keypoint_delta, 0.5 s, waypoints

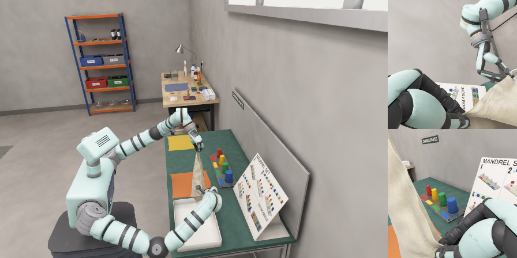R 15 876 1018, -54 59 60, 75 0 66, 0, tips 12 28 106, 17 39 104, 4 41 107. L -5 696 1129, 14 98 12, -65 0 76, 0, tips 14 -31 106, 16 -41 105, 4 -36 105. Base. Camera 1131, -2 45 89, 100 4 0

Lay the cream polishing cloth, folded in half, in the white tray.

R464430475583574457590574446t502516495i500492497m500493496 L516546531466504482478504498t499485495i501509497m500501499
